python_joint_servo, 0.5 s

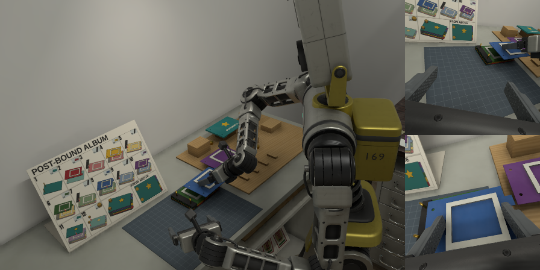R joints 64 32 -109 115 11 -102 -56, 431 -171 70, 69 -38 -61, -48 -88 0, 92. L joints -5 9 11 114 -110 76 -61, 425 147 126, 50 -78 -37, -84 -54 0, 110. Torso joints 466. Base. Camera 134 1005 973, 22 -83 -51, -97 -21 -8
right.servo_j([1.120, 0.557, -1.897, 2.012, 0.195, -1.781, -0.979])
right.gripper.move(0.092)
left.servo_j([-0.079, 0.150, 0.199, 1.982, -1.923, 1.327, -1.061])
left.gripper.move(0.110)
torso.move(0.466)
base.move(0.000, 0.000, 0.000)

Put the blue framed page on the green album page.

right.servo_j([1.140, 0.479, -1.850, 1.854, 0.242, -1.703, -1.037])
right.gripper.move(0.078)
